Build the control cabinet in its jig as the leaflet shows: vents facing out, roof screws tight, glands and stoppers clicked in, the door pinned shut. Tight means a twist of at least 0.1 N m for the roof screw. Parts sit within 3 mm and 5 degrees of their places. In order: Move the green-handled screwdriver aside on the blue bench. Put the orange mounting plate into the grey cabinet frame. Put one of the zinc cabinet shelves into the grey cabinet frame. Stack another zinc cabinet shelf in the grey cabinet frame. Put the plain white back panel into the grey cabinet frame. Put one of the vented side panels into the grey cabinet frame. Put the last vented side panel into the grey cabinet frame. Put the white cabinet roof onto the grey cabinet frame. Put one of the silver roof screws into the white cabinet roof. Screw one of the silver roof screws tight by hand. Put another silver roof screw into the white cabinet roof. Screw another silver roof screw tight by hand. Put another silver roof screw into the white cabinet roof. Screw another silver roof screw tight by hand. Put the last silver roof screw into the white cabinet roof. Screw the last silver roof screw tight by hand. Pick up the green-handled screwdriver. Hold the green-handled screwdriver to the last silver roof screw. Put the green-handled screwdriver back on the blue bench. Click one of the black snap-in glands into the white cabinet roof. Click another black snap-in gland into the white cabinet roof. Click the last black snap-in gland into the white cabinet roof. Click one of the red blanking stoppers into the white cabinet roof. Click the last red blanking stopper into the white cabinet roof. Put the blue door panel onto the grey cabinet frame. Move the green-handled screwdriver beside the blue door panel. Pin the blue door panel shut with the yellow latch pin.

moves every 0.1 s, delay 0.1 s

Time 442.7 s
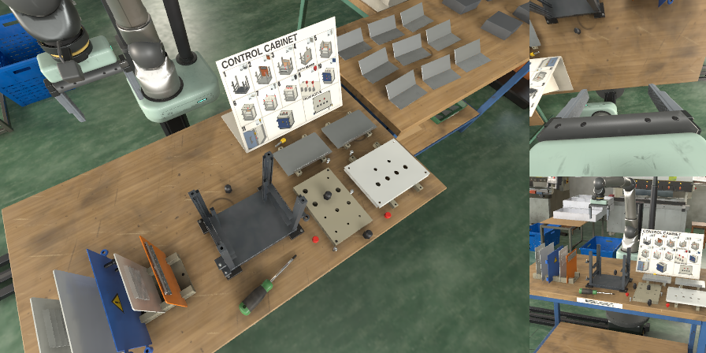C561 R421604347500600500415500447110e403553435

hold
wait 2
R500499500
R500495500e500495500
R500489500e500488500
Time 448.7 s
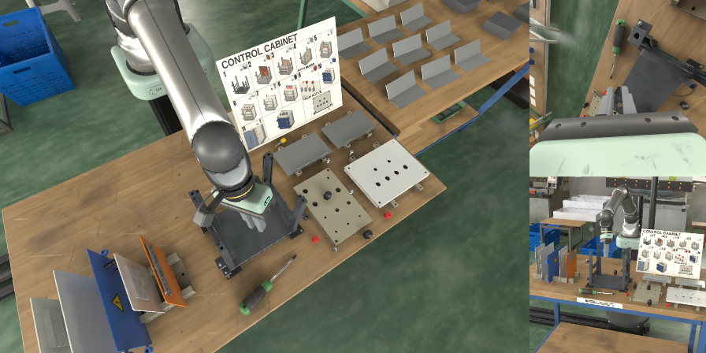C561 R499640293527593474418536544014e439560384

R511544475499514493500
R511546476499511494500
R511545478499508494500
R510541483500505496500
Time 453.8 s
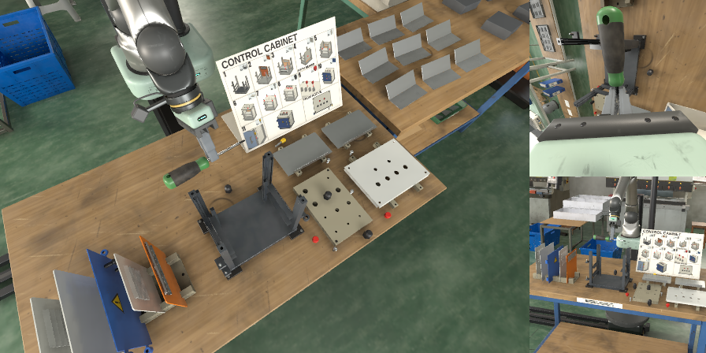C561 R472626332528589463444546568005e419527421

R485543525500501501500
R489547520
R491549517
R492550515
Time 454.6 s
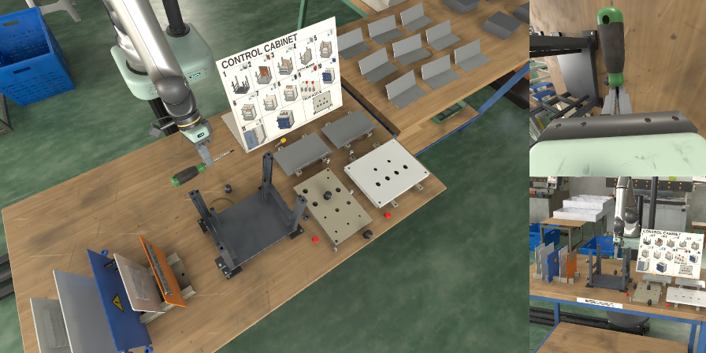C561 R461667350527589462444546569005e419535405

R496521507
R498510503
hold
R500499501
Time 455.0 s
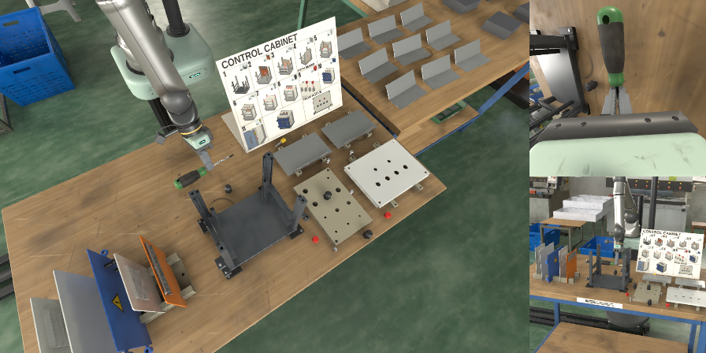C561 R460677353527589462445546569005e419541396

hold
hold
hold
hold
R500505500
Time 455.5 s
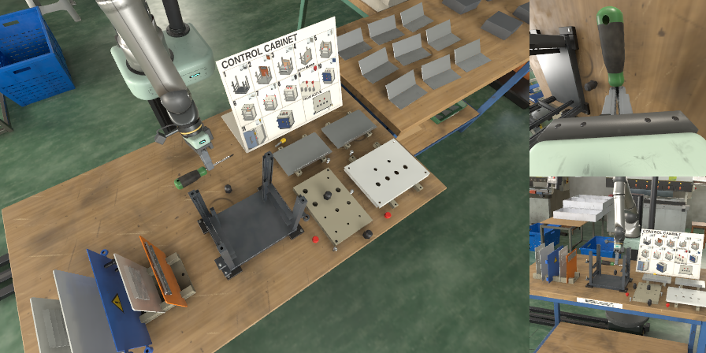C561 R460677353527589463444546569005e419540396

R500511500
R500514499
R500513499
R500510500
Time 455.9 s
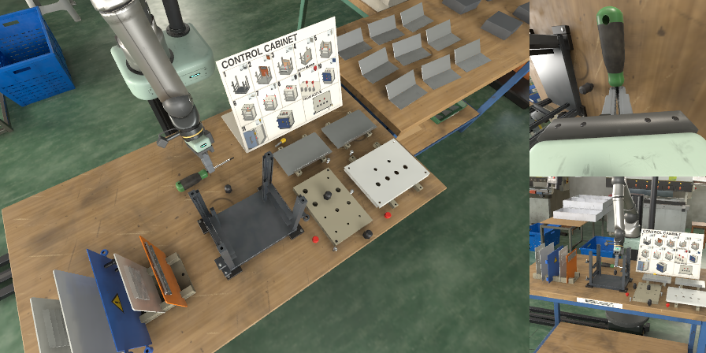C561 R460683353527589463444546569005e420545391

R500506500
R500503500
R500501500
hold
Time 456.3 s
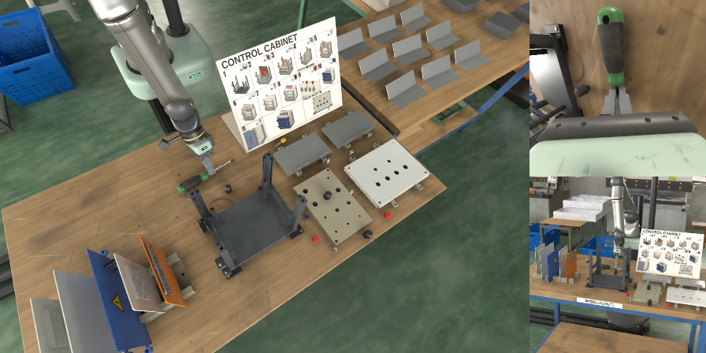C561 R460684353527589463444546569005e420546389

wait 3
R499500500
hold
hold
R500500500500500499514
R500500500500500499508
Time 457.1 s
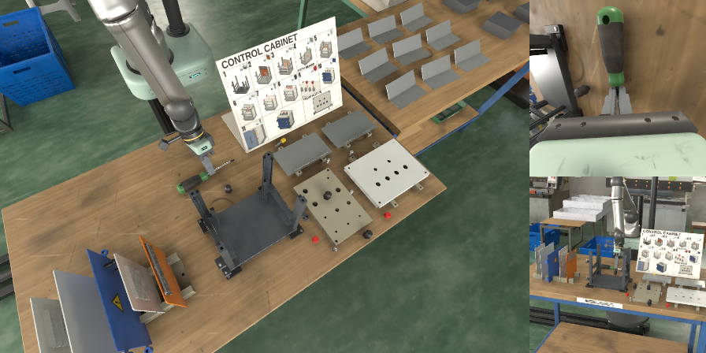C561 R460684353527589463445546569011e420546389

hold
hold
hold
hold
hold
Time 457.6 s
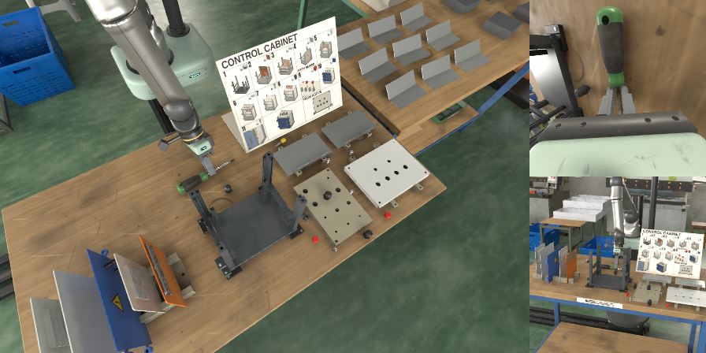C561 R460684353528589463445546569013e419546389

R498492503
R495483505500499501505
R493476498500494503500
R493472488501489505500
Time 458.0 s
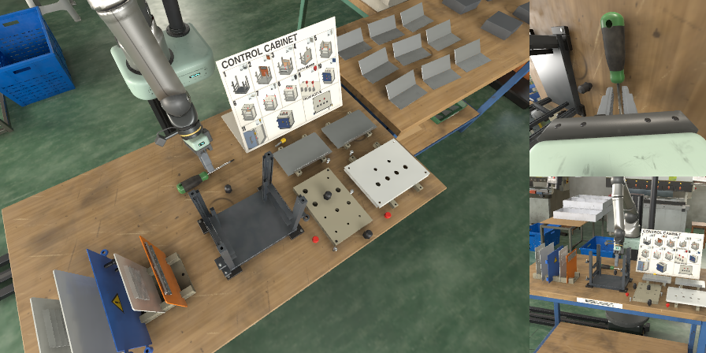C561 R458678354527589463441545567018e417541395

R493469475502482508500
R493466467502477510500
R493465463502475511500
R492465462501475512505
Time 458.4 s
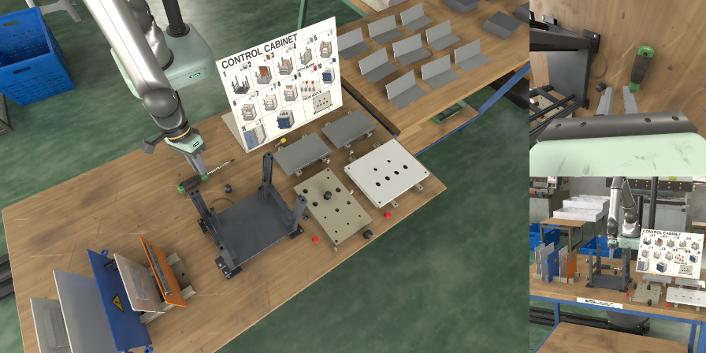C561 R455665343525593473420536549018e413536400

R491465462501475512500e488502495
R492465462502475511503e488505490
R491465462502475511500
R492466462502475511503
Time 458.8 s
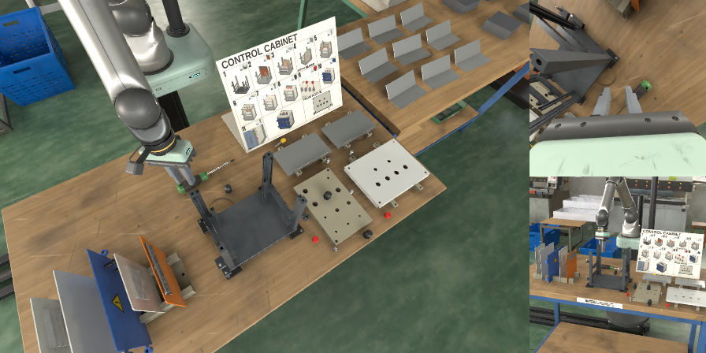C561 R451649326517597484403519514026e408536399

R491469460502474511500
R491474458503474510500
R492483460503477508500
R493492464503480506504
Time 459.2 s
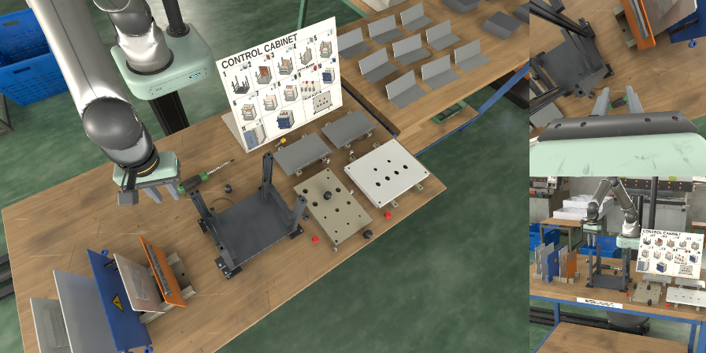C561 R447636306505600493404503472029e407546387

R493498465503483505500
R493500464503486504500
R493500460502489503500
R493500459502491502503
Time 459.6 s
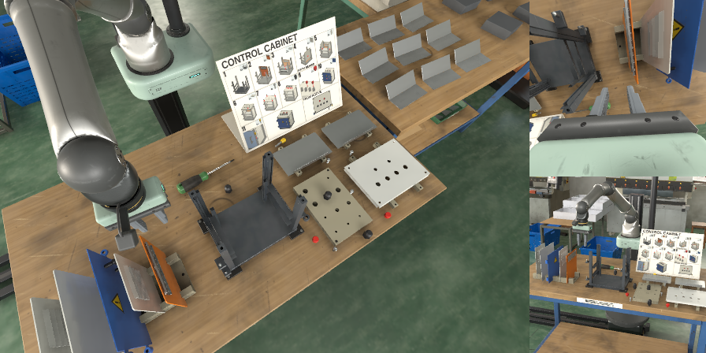C561 R443635292500600498412500453033e409557377

R495501467
R497501478500499501500
R499500489
R500501496
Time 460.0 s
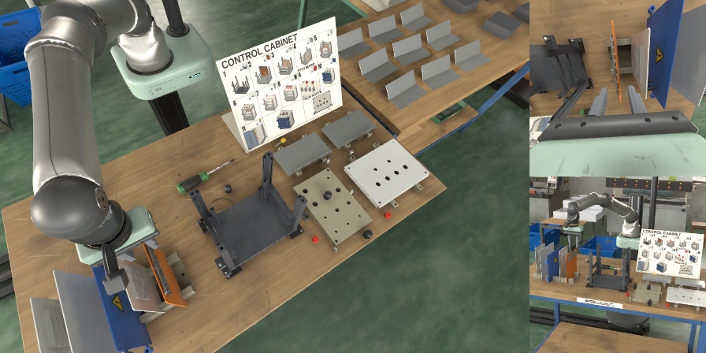C561 R441635280499600500415499447036e414575366

hold
hold
hold
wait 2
R500507500
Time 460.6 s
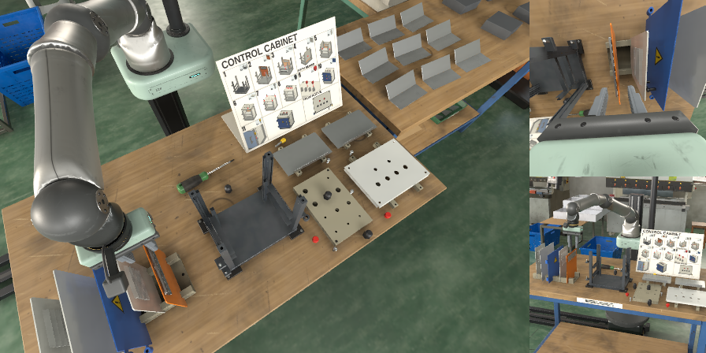C561 R441635279498600500415499448036e414577365

R500514501499500500500
R500521501
R501524501
R501523500500499500500
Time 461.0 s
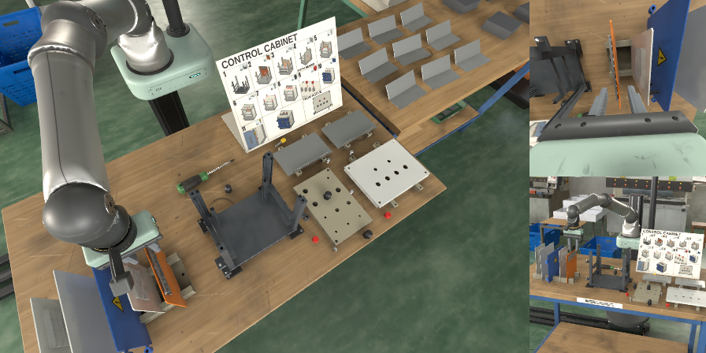C561 R441640279498600499415498448036e413576366

R500519500
R499514500
R500510500
R500505500
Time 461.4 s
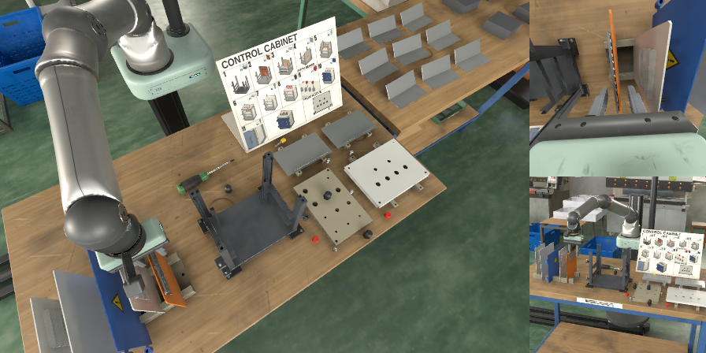C561 R441649279498600499415498447036e413578365

hold
hold
R500500500500500500464
hold
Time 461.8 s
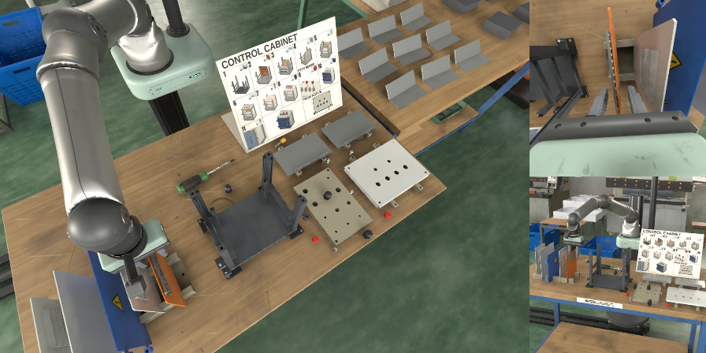C561 R441651279498600499415498447036e413578365

hold
hold
hold
hold
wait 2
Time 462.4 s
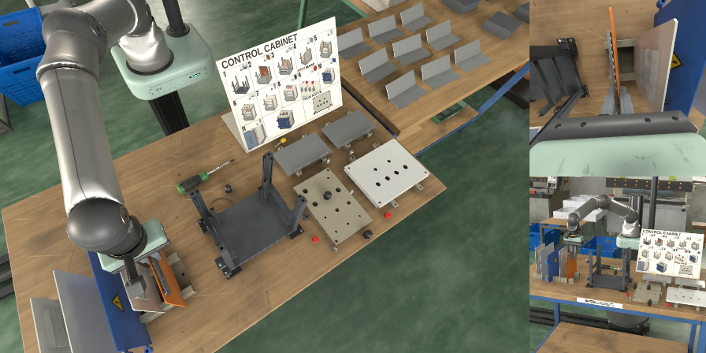C561 R441651279499600499415499447008e413578365

R500491500
R500481500499502501500
R504472502499509500500
R507468505499517500500
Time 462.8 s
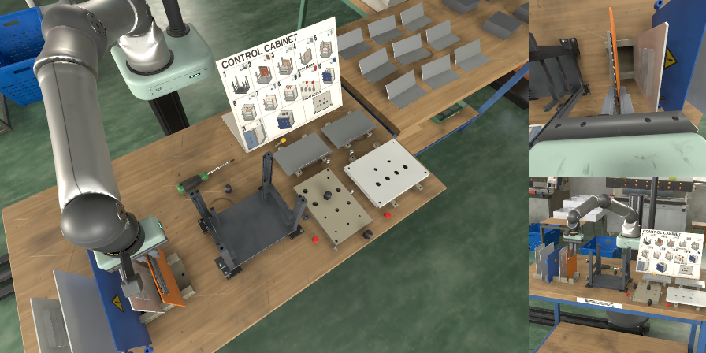C561 R441646280498600499415498448008e413577365

R512467509499528499500
R514469512500532499500
R515471512500533499500
R514472512500533500500
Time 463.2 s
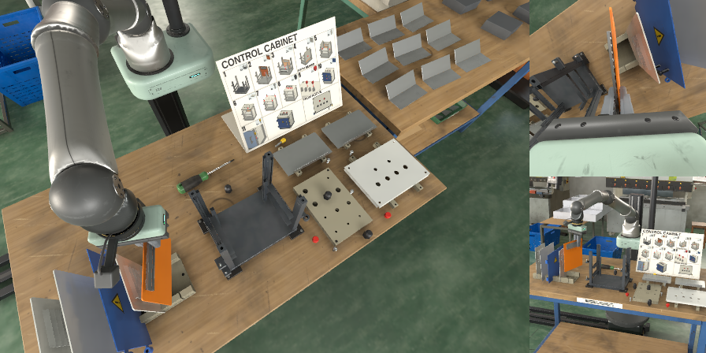C561 R447632284499600499401499488008e416570369

R514472513500533500500e506489508
R515472512500533499500e506489508
R514471512500533499500e509490509
R515471513500534499500
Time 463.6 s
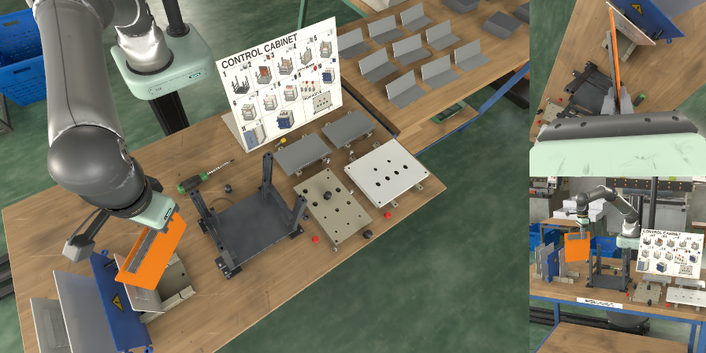C561 R454618290499600500410499544008e421564374

R515472512500533499500
R514475512500532500500
R517484514500526500500
R521494518500518500500
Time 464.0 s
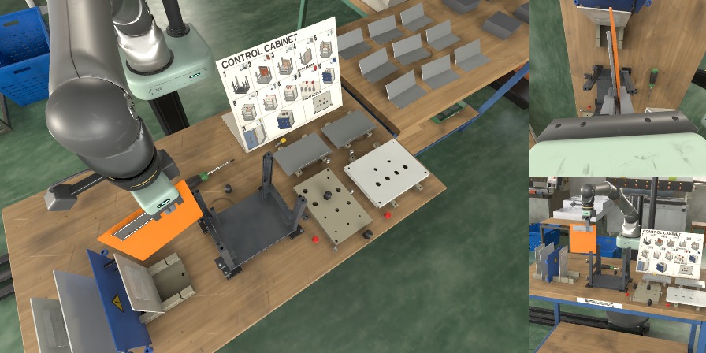C561 R460608295500600500437500577008e425562377

R528502524500509500500
R536506530499503500500
R540508534
R540507534
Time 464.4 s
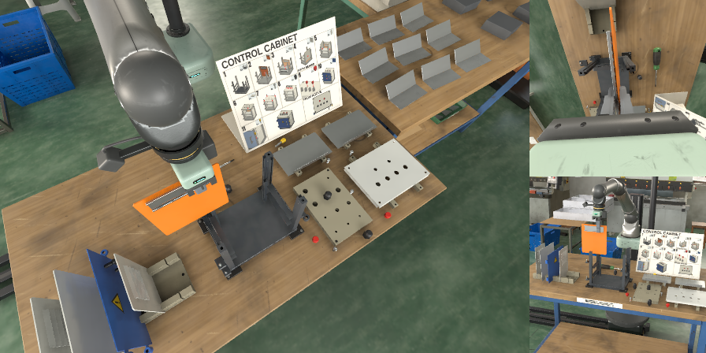C561 R476610308500600500447500585008e431553386

R538507532
R535506530
R527505523
R517503514
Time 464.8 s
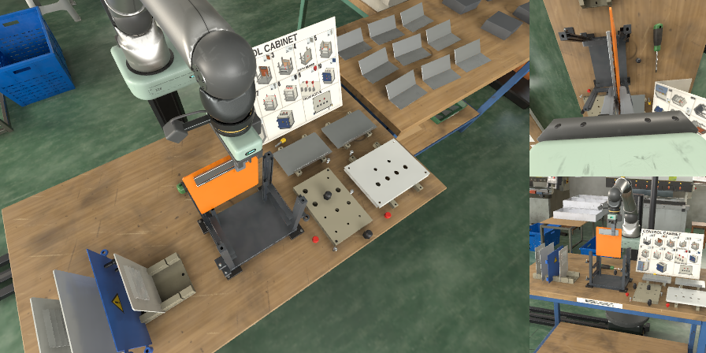C561 R490613319500600500447500585008e435550391

R507501506
R502500502
hold
hold
hold
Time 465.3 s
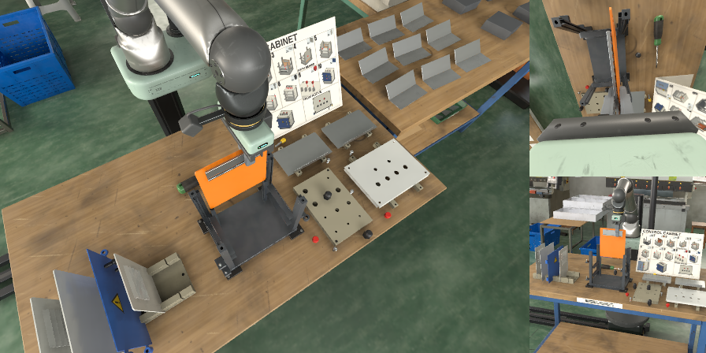C561 R493613322500600500447500585008e437550393

R500499500
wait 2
R501504501
R501508501
R501511500
R500511500
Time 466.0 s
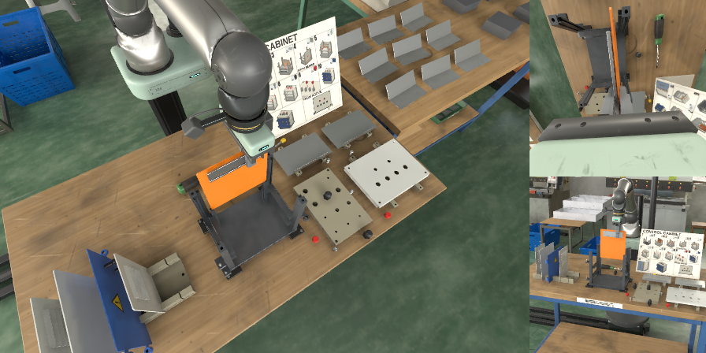C561 R494616322500600500447500584008e438550393

R500510500
R500508500e498502496
hold
hold
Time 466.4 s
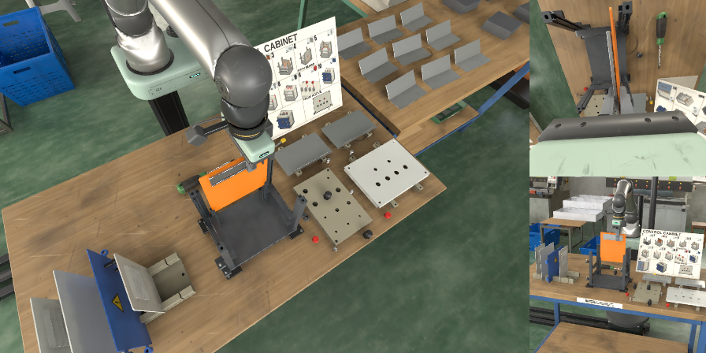C561 R494620322500600500447500585008e437551392

hold
hold
R500508500
R500517500
R500527500
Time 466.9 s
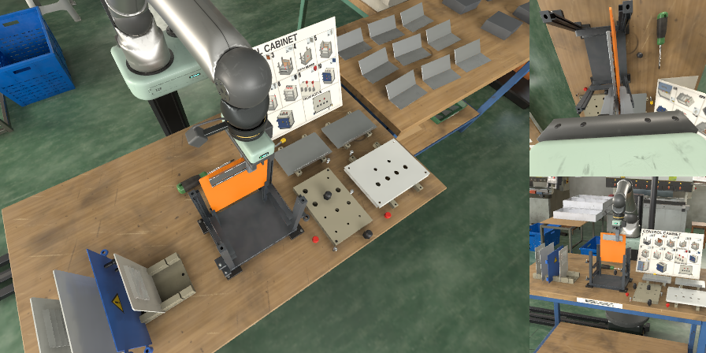C561 R494622322500600500447500585008e437551392

R499534500
R500537500
R500536500
R500529500
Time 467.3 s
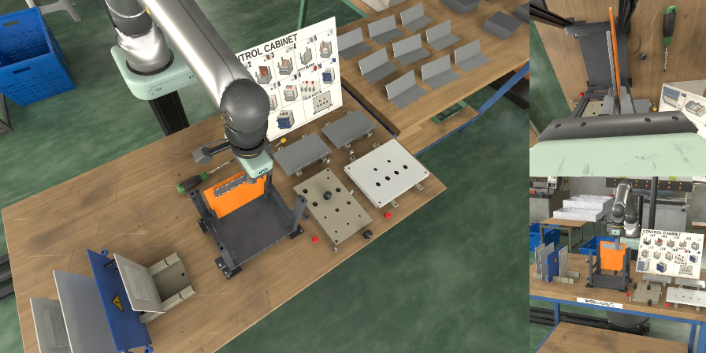C561 R494636322500600500447500584008e438554390

R499520500
R499512500
R500508500
R500504500
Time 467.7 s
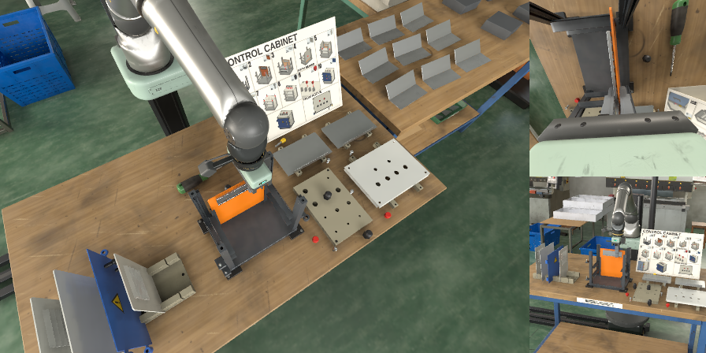C561 R494646322500600500447500585008e440557388

R500501500
hold
hold
R500500500501500500514
R500500500501500500512
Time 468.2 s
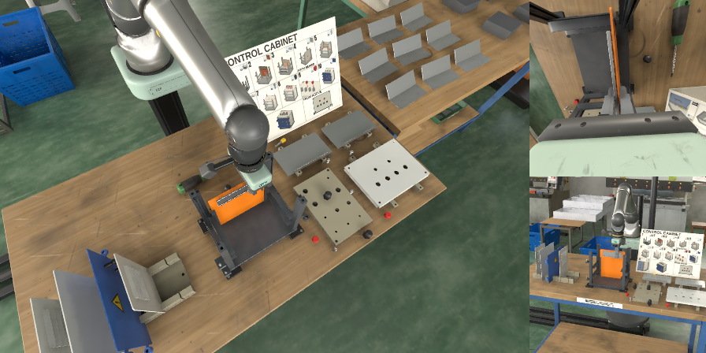C561 R494647322500600500447500585008e440557388

hold
R500500501
hold
R500500500
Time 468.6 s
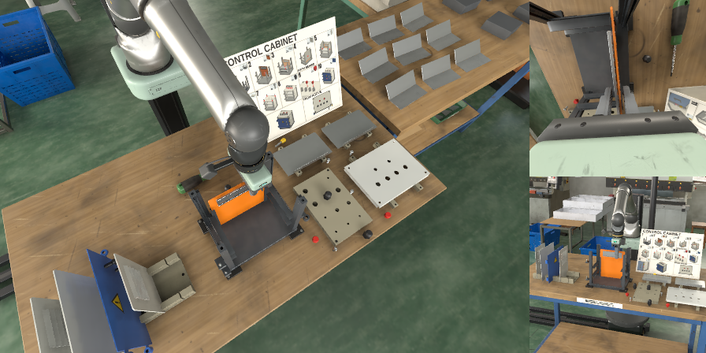C561 R494647322500600500447499585020e440557387

hold
hold
R500492500
R500482500
R501471500
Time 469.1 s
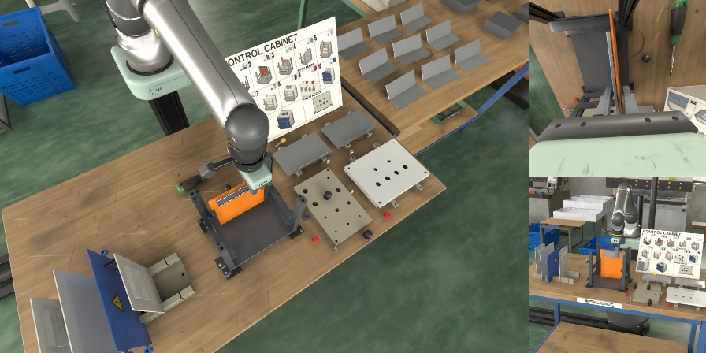C561 R494645322500600501447499585020e440557388

R504465503500500500504
R514465512
R525469522
R530473526
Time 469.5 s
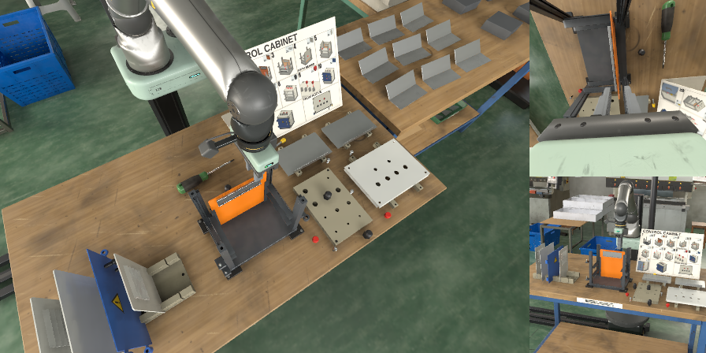C561 R498630326500600500447500585024e440553392

R528477526
R524488522
R520501518
R519519516e507504502
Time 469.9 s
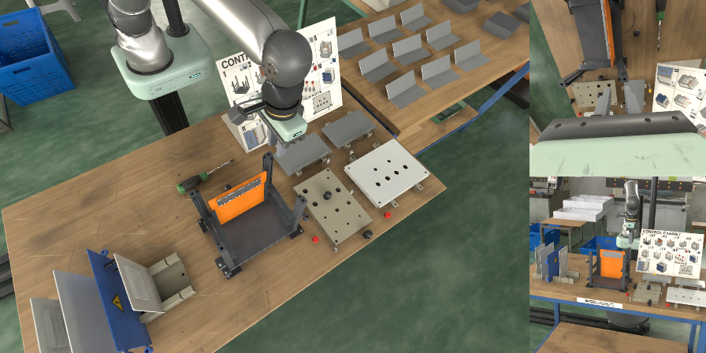C561 R510623336500600500447500585024e445551397

R519533517500499500504e509507500
R520541518e513510501
R522542520e515512502
R521542519
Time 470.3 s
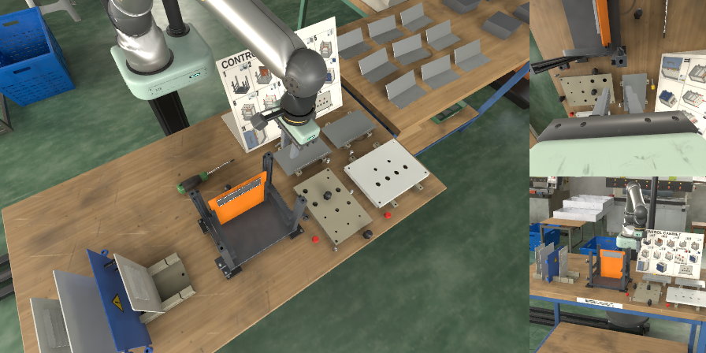C561 R520640345499600500446499584028e451556398

R521542519
R521543519
R521542519
R520539518
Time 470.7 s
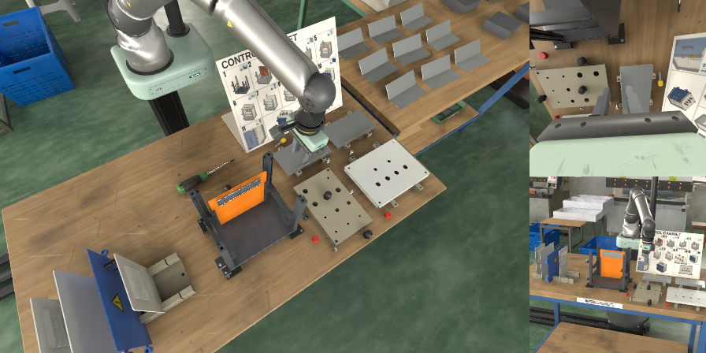C561 R529658353499600501446499584028e460564398

R518535516
R514527512499500499500
R508517507
R503507503
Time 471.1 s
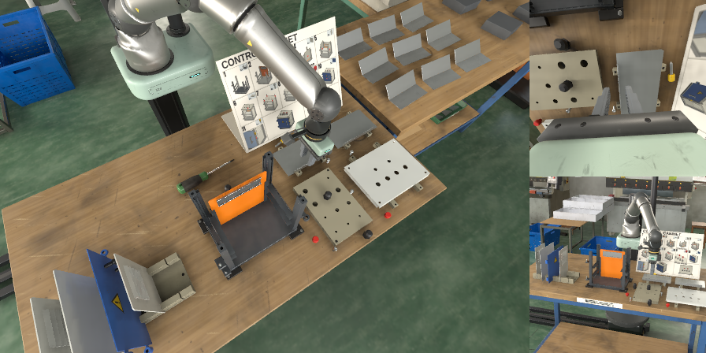C561 R535670358500600500446500584028e466570399

R501502501
hold
hold
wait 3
R501507501
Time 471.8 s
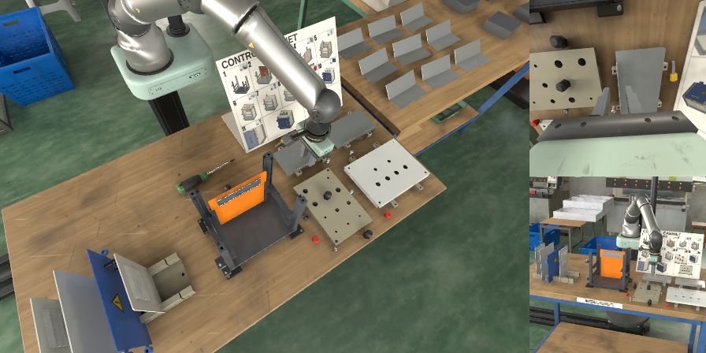C561 R536671359500600500446500584028e466571400

R502514502
R503518502501501500500
R502517501
R500515500500500500500
